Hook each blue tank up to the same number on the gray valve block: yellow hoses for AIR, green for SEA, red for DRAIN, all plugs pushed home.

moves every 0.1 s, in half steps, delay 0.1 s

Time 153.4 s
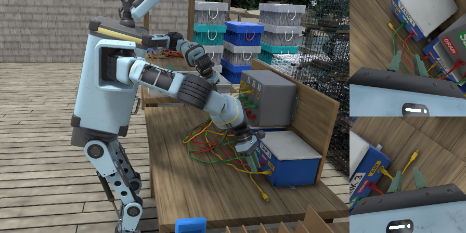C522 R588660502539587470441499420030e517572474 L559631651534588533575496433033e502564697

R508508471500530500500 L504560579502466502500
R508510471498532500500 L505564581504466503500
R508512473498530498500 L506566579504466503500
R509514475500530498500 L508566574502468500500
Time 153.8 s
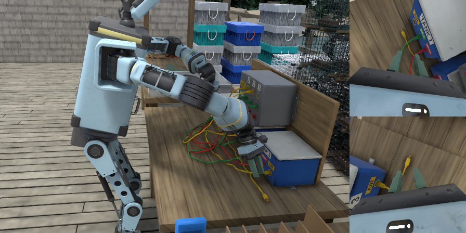C522 R589662495531587462423499436030e519575477 L560645669523587543589498455033e499572700

R511516477500530500500 L509568570502472500500
R511518481500530500500 L513572566502480500500
R512520485498528498500 L520574559
R514528488498520500500 L522570547500498500500
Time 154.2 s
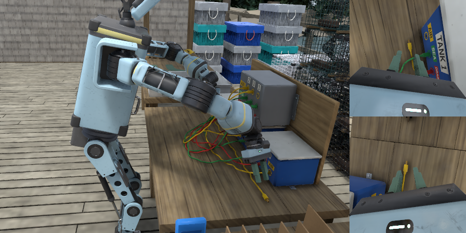C522 R591666490522587456410500456030e521579482 L562661685512587548597500475033e498580699

R519536490500510500500 L522560531
R521536493 L518546516
R514526498 L513528506
R508512501 L508514503
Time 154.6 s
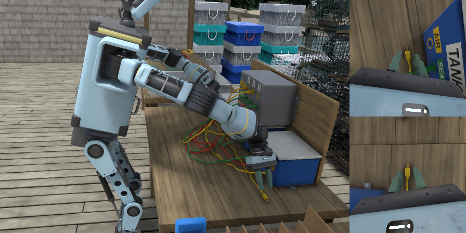C522 R595673488517587453406500465030e524585491 L567674693512587548597500476033e499588694

R502504500
hold
L500500498
hold
hold
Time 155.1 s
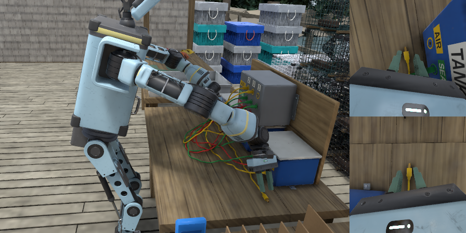C522 R596675488517587454406500465030e524587492 L568676693512587548597500476033e500589693

hold
R500506500500498500500 L501502506500496498497
R500514500 L500504512499492496500
R500522502500498500500 L500514512497488492500
R500526502502496500500 L501522510497486490500
